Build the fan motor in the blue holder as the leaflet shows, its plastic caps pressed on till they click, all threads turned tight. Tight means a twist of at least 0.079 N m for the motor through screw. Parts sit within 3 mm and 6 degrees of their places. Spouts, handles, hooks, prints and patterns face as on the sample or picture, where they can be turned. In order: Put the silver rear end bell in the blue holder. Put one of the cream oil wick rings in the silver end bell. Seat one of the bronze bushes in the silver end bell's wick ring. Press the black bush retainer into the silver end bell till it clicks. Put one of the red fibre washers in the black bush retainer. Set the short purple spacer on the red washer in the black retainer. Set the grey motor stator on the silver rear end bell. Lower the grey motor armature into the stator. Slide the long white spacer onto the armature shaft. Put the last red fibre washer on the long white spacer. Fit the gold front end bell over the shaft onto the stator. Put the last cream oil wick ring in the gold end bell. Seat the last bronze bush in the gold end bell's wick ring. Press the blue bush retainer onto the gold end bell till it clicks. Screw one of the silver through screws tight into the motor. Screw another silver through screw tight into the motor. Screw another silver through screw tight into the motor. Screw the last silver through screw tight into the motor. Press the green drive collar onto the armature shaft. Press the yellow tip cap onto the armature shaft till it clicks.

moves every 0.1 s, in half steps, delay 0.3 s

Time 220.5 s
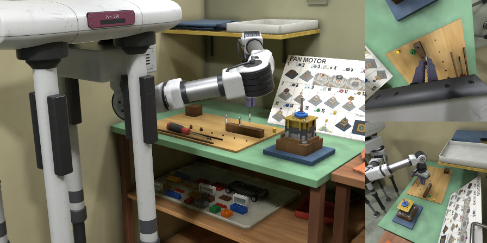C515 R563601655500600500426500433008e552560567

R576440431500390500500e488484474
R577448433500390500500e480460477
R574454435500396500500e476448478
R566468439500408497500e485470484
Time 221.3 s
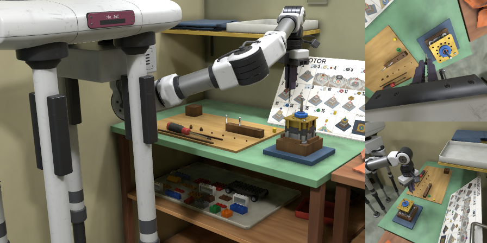C515 R592581629500600501554500416008e546549556

hold
hold
hold
R498502501
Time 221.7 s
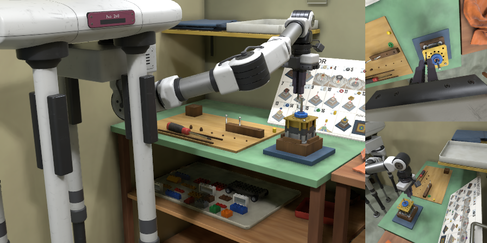C515 R597585625500600501570501428008e546553554

R498506501
R501508502
R501510502
R501512502
R500512500
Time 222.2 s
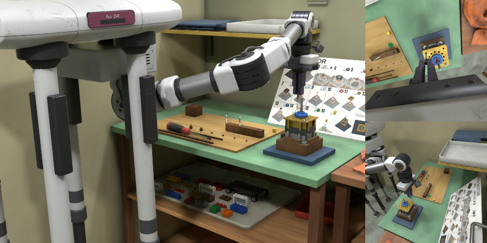C515 R596586626500600501569500428008e546553554

R500512500
R500512500
R500512500
R500512500
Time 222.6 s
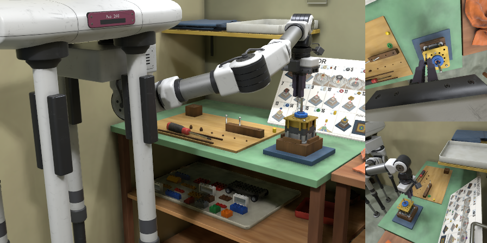C515 R596588626500600501569500428008e547554553

R500512500
R500512500
R500512500
R500512500
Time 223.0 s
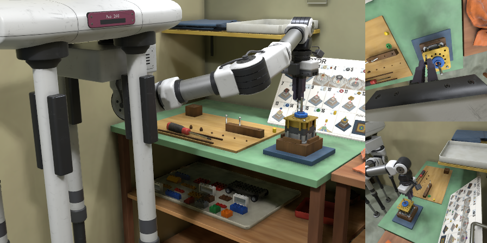C515 R596591626500600501569500428008e547556553

R500512500
R500512500
R500512500
R501514502500498500500
